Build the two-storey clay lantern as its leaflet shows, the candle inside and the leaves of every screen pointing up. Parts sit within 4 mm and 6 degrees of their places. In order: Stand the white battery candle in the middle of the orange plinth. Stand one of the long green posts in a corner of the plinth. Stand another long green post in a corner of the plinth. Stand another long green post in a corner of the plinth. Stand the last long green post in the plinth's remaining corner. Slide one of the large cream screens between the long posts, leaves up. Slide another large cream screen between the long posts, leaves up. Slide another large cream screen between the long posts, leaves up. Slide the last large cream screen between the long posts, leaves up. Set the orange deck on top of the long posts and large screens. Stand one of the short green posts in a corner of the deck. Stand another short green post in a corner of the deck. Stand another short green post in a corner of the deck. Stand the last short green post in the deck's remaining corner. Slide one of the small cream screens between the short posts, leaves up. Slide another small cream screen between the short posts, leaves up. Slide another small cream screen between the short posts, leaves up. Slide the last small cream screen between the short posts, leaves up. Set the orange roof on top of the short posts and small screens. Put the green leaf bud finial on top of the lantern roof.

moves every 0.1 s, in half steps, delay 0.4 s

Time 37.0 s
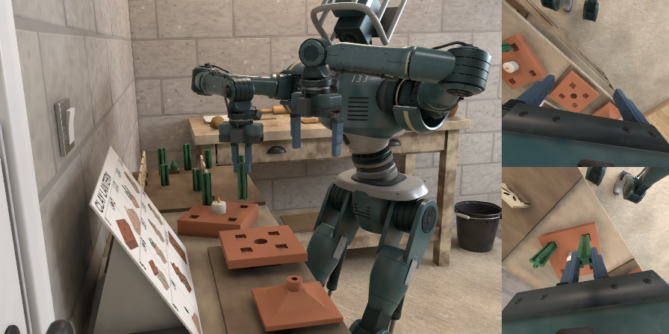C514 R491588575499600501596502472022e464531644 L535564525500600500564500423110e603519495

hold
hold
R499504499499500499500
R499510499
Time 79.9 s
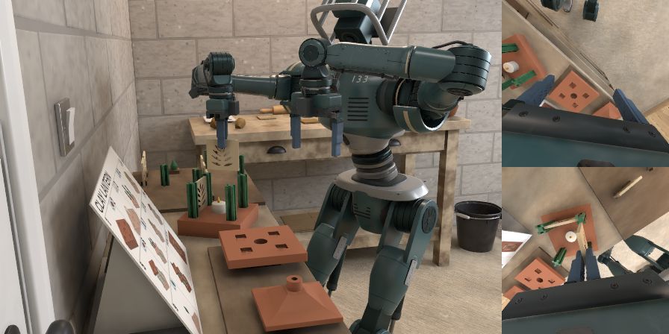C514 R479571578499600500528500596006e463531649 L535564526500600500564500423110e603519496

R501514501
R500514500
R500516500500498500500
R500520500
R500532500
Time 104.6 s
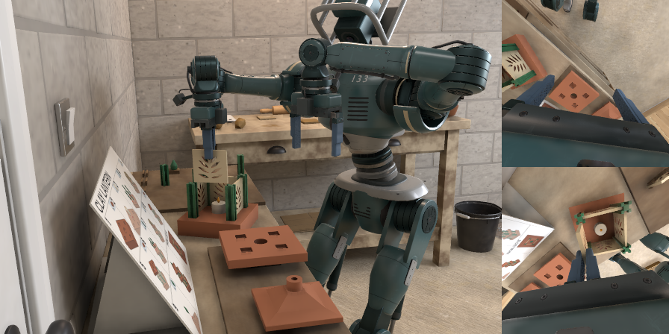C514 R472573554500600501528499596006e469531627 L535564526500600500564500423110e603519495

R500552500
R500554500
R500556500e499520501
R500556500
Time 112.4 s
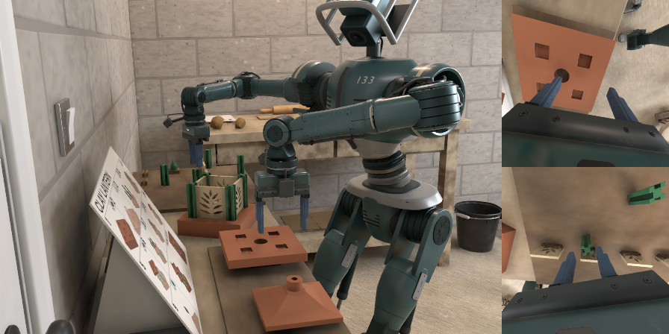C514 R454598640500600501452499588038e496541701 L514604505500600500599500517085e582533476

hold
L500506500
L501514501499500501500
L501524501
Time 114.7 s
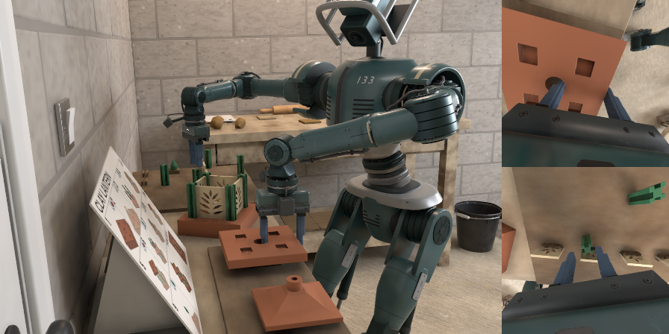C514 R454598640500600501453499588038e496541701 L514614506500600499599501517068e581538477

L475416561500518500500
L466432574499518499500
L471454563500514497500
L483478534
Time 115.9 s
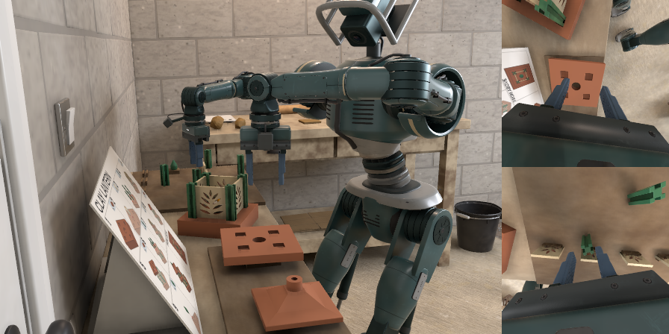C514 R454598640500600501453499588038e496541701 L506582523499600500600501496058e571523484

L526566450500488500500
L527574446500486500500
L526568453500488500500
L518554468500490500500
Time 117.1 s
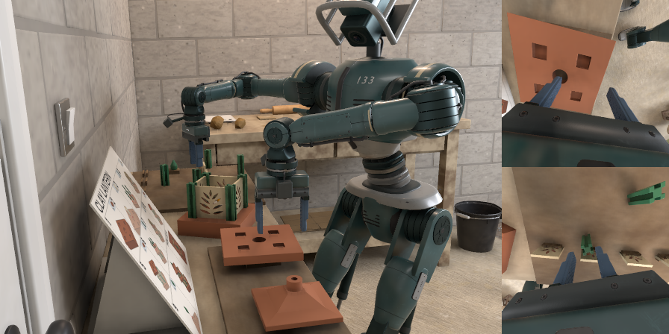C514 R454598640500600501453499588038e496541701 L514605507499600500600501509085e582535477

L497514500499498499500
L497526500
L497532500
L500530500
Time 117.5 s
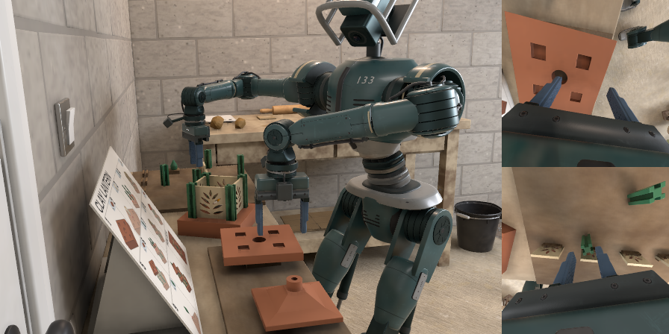C514 R454598640500600501453499588038e496541701 L514606507499600500600501509085e581535477

L500522500
L500514500
hold
L500504500
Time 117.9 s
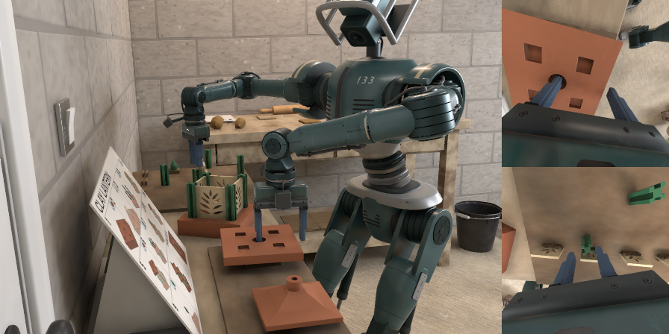C514 R454598640500600501453499588038e496541701 L513611507500600499599500510085e580537477

hold
hold
L500502500500500500469
Le500496500
hold
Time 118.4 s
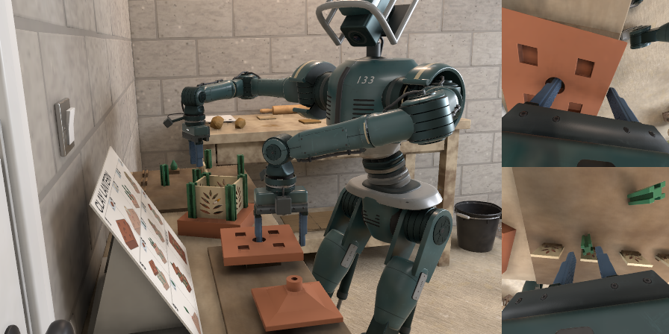C514 R454598640499600501453499588038e496541701 L513614507499600499599501510085e580539477

hold
hold
hold
L501500499
L501496499
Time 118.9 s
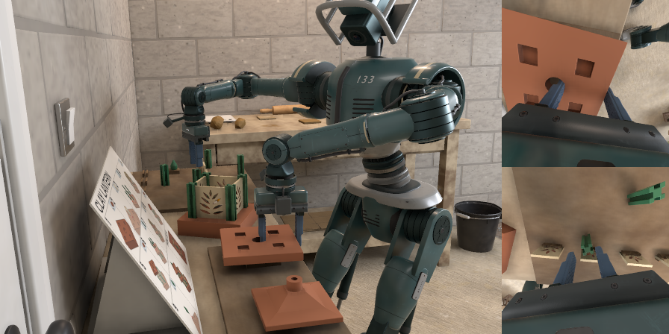C514 R454598640499600501453499588038e496540701 L513614507499600499599501510068e580538477

L501488499
L500478500
L497472500
L496472502
L499476501
hold
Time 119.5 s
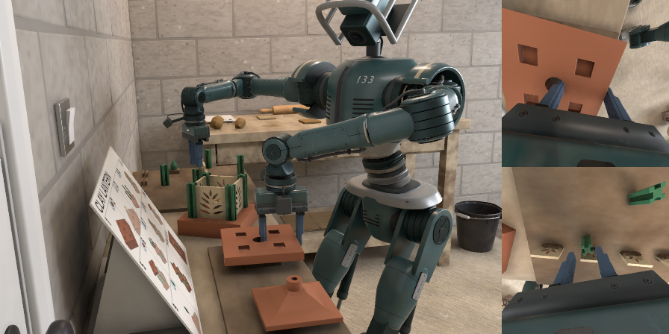C514 R454598640500600501453499588038e496541701 L514613507501600499599499510068e580538477

L497490500500500506500
hold
hold
L499478501499502504500
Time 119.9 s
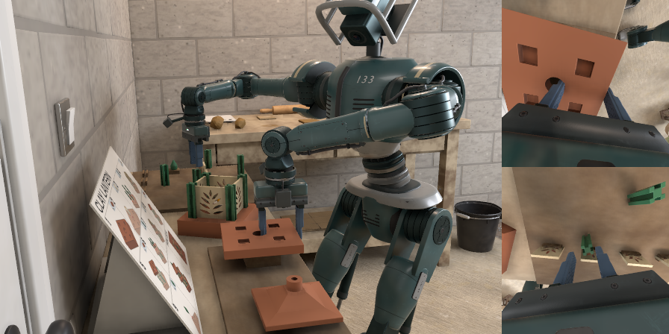C514 R454598640500600501453499588038e496541701 L514609507501600499599499510068e580536477

L497458503499504504500
L493430510499508504500
L490412523500512503500
L480404541500514503500e476452518
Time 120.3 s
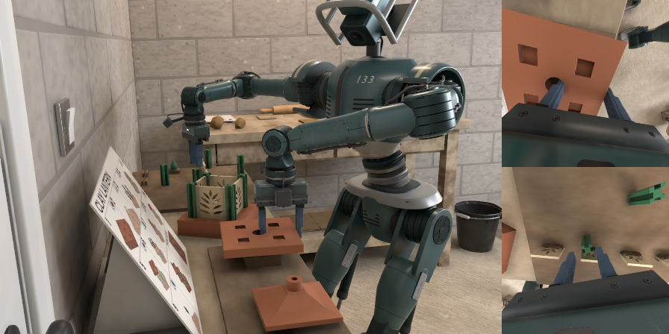C514 R454598640500600501453499588038e496541701 L514609507500600499599500510068e580536477

L473408557499516501500e462452528
L466422571499516501500e450460535
L462436581500516503500e444468541
L458450589502516504500e438474549
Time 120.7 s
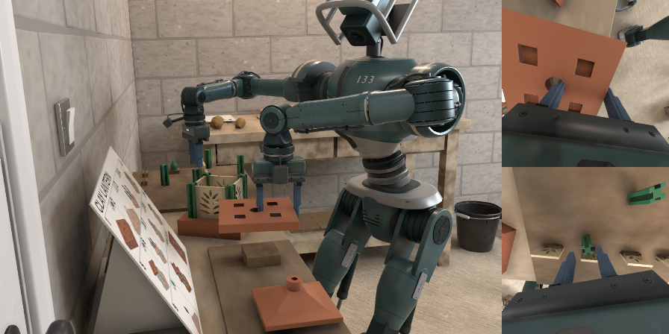C514 R454598640500600501453499588038e496541701 L512595511499600499600501503068e580531477

L454462593500516506500e435482555
L453472598500516503500e433486563
L453480598500514503500e433490569
L455486599502514504500e439492571
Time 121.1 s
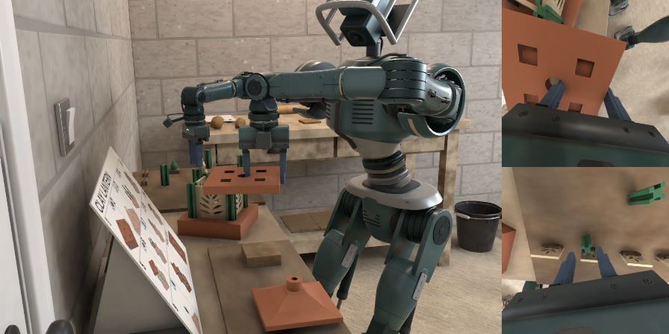C514 R454598640500600501453499588038e496541701 L505581526500600499600500492068e570523485

L456494595500516506500e443500573
L463506577502514504500e455506562
L473516554502510504500
L485522529
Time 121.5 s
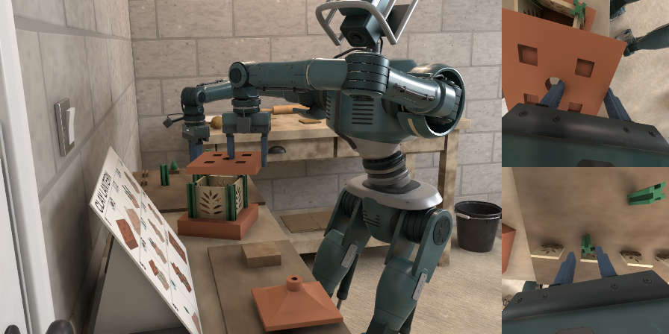C514 R454598640500600501453499588038e496541701 L495576546500600499598499481068e556520498

L494520513
L497514503
L499510501
L500506500
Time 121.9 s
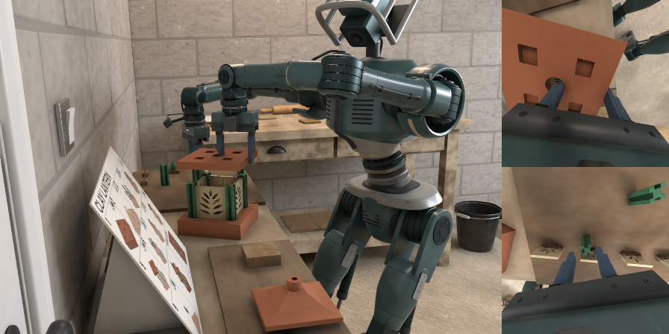C514 R454598640500600501453499588038e496541701 L488579561500600499596500472068e546521511

L500504500
hold
hold
hold
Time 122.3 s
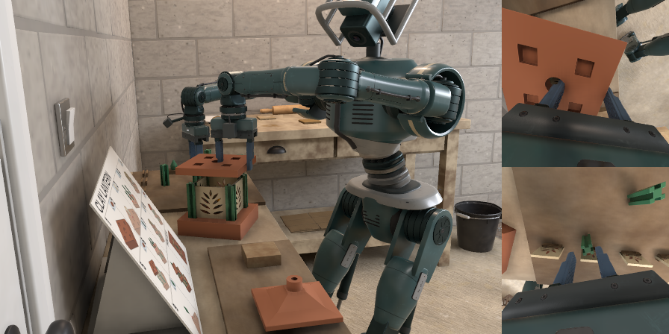C514 R454598640500600501453499588038e496541701 L488583562499600499596500472068e544523513

hold
hold
L500492500
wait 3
R500506503500498500500 L500500500503500503500
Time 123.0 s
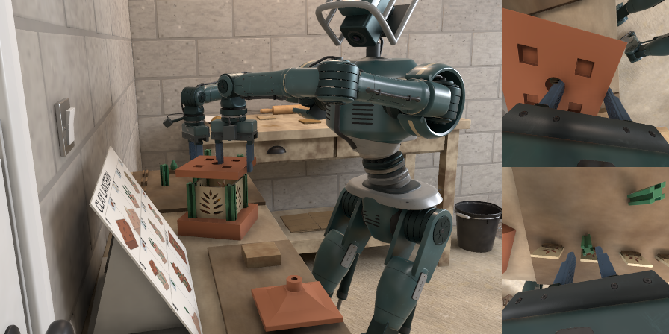C514 R454598640500600501453499588038e496541701 L488584562499600499596500472068e544524512

R499516507 L500506500
R499528507500498500500 L500510500
R502536504 L499510501
R501536501 L499510501
R500530500 L499510501
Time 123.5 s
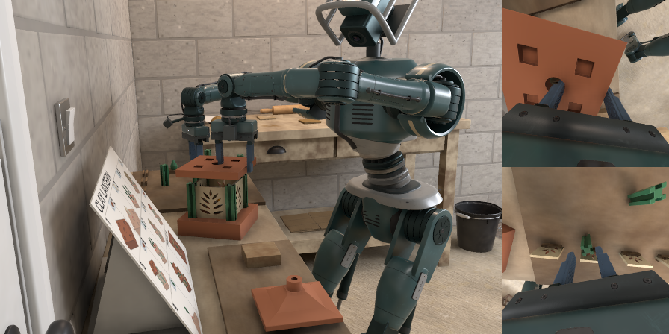C514 R454599640500600501452499588038e496541701 L488584562499600500596501472068e544524512

R501520499 L500510500
R501510499 L500510500
L500506500
L500502500
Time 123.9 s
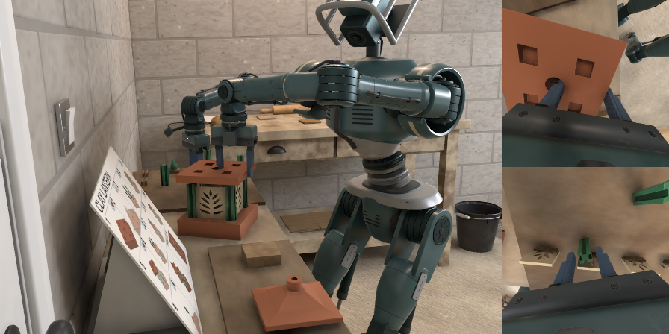C514 R454606641500600501451499587038e497542702 L488588562499600500596501472068e544526512

L499498501
hold
hold
hold
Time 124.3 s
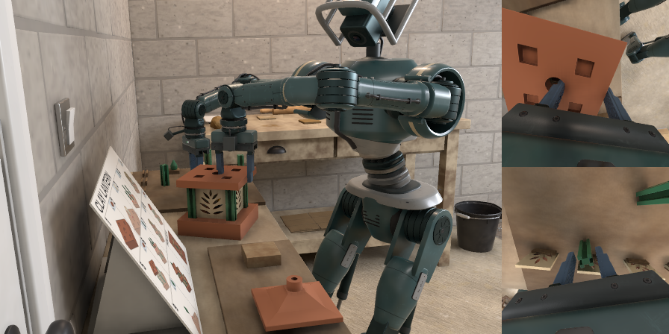C514 R454608641500600501451499587038e496542701 L488591562499600500596500472068e544528512

R501500501500500500479 L500500500500498500517
hold
hold
R500500500
hold
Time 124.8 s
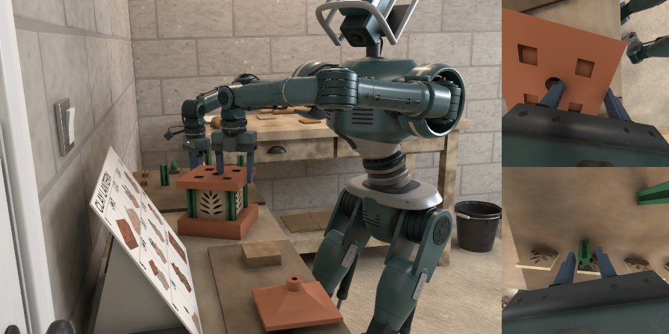C514 R454608641500600501451499587037e496542701 L487591562499600500596501472068e544528512

hold
R500490500500500500493 L500492500
R500476500500502500504 L500476500
R501450496500510500500 L503464494
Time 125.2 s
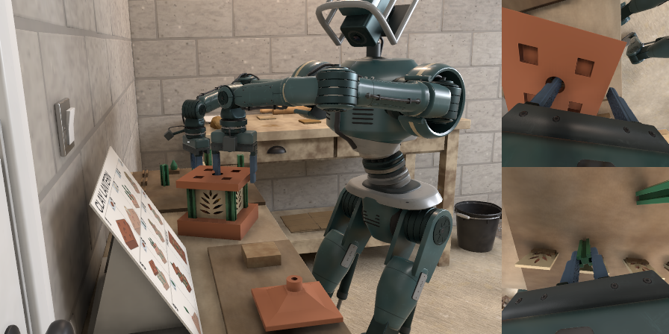C514 R454608641500600501451499587022e496542701 L487591562499600500596501473085e544528512

R502422489500518500500 L506460481
R505404480500524500500 L512466457
R508400467500526500500 L519476428
R511406451500528500500 L523486405
R516412437501530499500 L527494395
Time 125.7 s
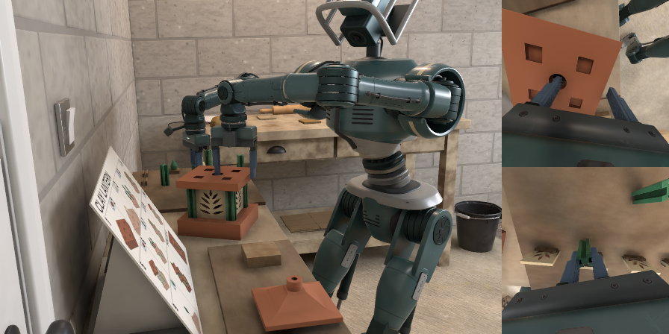C514 R454603641500600501454499589022e497542702 L487587562499600500596501473085e544526512

R520424424501530499500e449484441 L527498392500498500500
R522436412499528499500e448480432 L527500392
R524450404499528499500e449478425 L527500392
R527462398500528500500e450482415 L528502394499498499500
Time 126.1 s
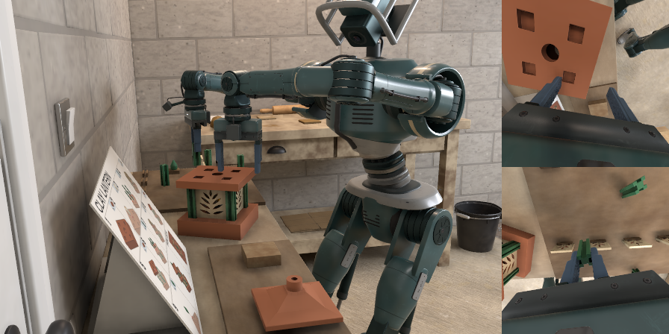C514 R456583634499600501471499596022e493540698 L491581548499600500596501473085e551523502

R527470395500530500500e454482405 L527498392
R528480394499530499500e464470409 L527498392
R527488392499528499500e471470410 L528500394500498500500
R525494394500528500500e476476406 L528502394
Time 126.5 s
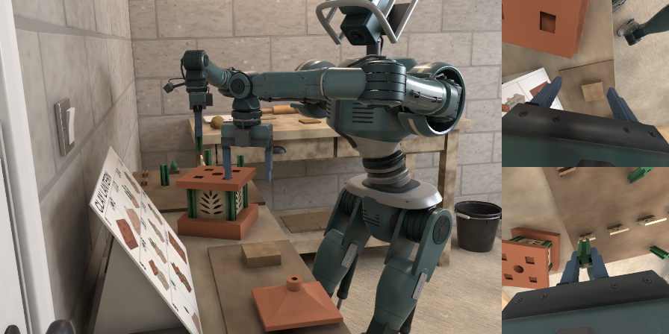C514 R460569616500600501492499600022e482537684 L497581526499600500596501474085e563524489

R525506407499526499500e484486416 L527504392
R518518425499522499500e491496435 L527504392
R512524454499514499500e493510459 L527506395499498499500
R506524478e496514483 L525510397
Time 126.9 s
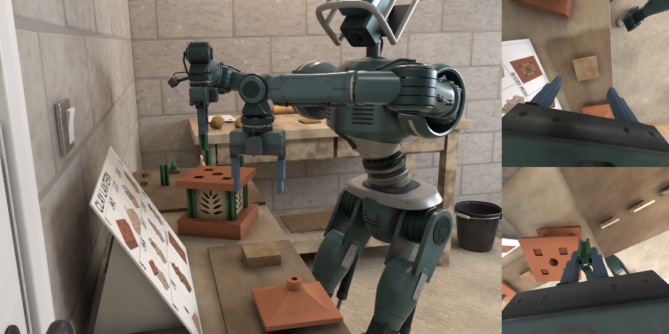C514 R465564594500600501513499599022e473531664 L502581503499600500597501475085e575526481

R501522493e498510496 L525516394
R500520497e500504500 L527524395500498500500
R500514500e500502503 L524534401
R500510500e500504503 L523546408499498501500
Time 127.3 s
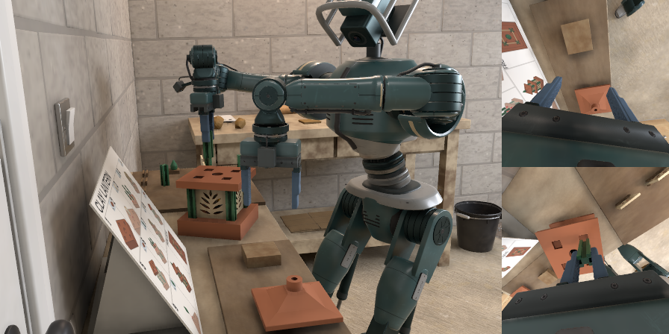C514 R470567578501600501528499596022e471530650 L508582480499600500597501476085e584528477

R500506500e500502500 L519554428
Re500502500 L512554454
L503542479
L501528493
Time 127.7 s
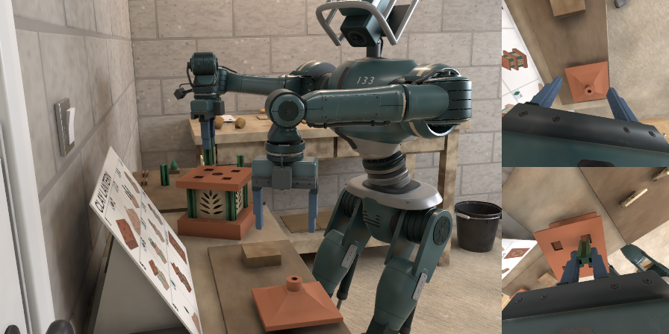C514 R470571577501600501528499596022e471532650 L513587458500600500597500477085e587531475

L499516499
L500510500
L500506500
hold
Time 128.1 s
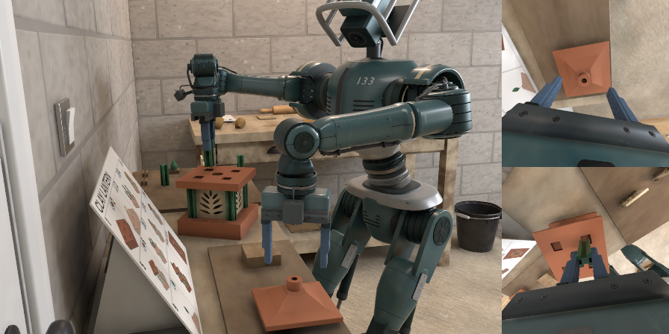C514 R470572577501600500528499596022e471532650 L516597448499600500597501477085e587536474

hold
hold
R499504504500500503500
R497508506502500504500
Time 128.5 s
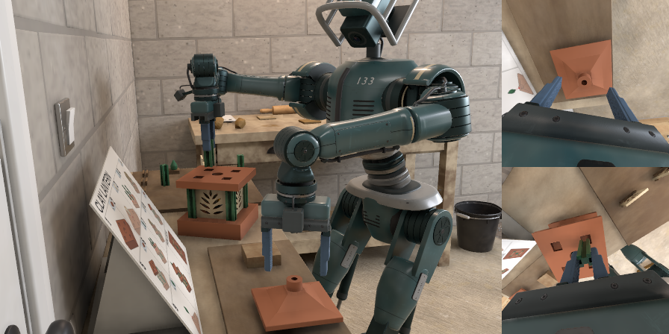C514 R470572577501600500528499596022e471532650 L516600447499600499597501477085e587538474

R497512506502500504500
R499514501
R500514500
R500514500
R499510501
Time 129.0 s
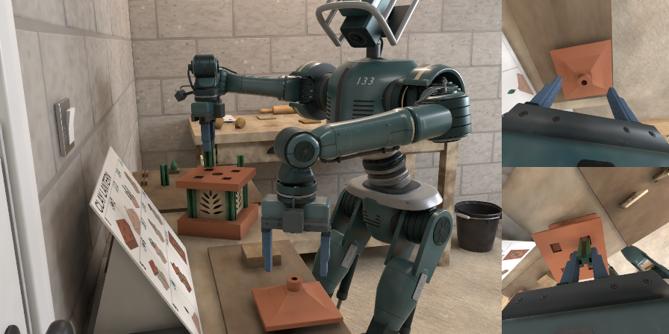C514 R469572577499600501529500596022e471532650 L516600447499600499597501477085e587538474

R499508501
R500504500
hold
hold
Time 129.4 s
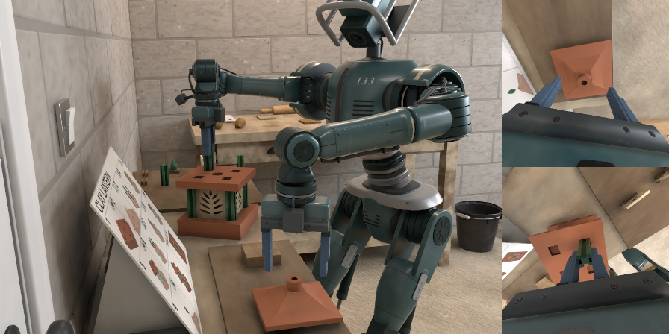C514 R469575577498600501528499596022e471534651 L516600447499600499597501477085e587538474

R500502500500500500516
hold
hold
hold
hold
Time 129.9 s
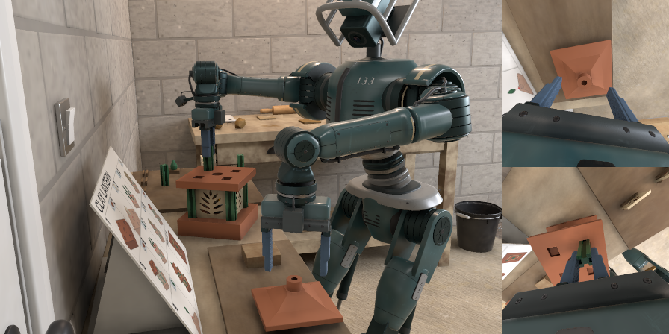C514 R469576578498600501528499596022e471534651 L516600447499600499597501477085e587538474

hold
R500490500
R500476500
R499462501
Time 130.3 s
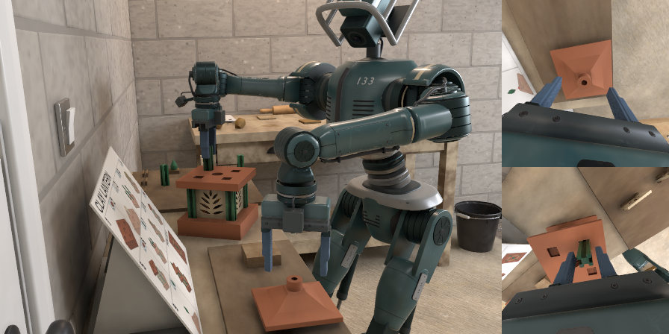C514 R469577578498600501528499596038e471534651 L516600447499600499597501477085e587538474

R496454507500502500500
R487456523500506500500
R473468548500512500500
R460482572500516500500
R454494585500518500500
